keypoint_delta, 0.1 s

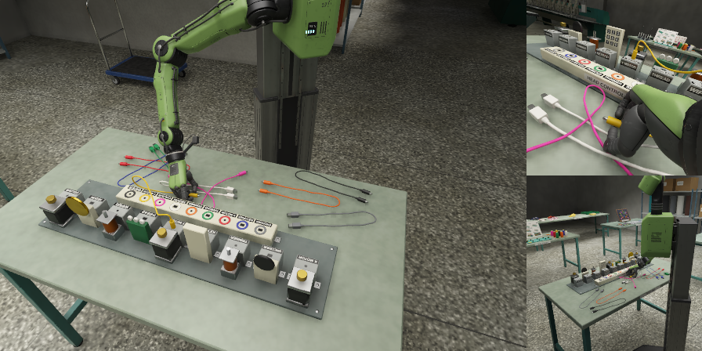R -251 798 803, 36 93 -8, -11 -4 -99, 13, tips 18 27 105, 17 67 108, 6 44 74, -10 40 66. Base. Camera 796, -1 66 75, 100 1 0

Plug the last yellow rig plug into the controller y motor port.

R499503500501499495502499504t499499502i500495500m500500500r500500500 B500500500
